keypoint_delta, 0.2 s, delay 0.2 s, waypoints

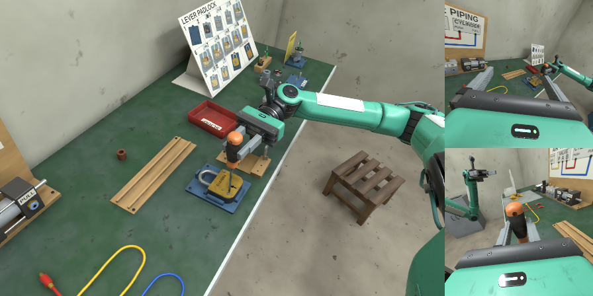R 61 477 485, -64 13 -76, -76 6 65, 32. L -84 359 66, -22 7 97, 96 -15 23, 110. Base. Camera 675, 5 70 71, 100 -7 0

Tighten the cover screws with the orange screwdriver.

R501499500476501521524498480 L499501499501499501501499501 B500500500
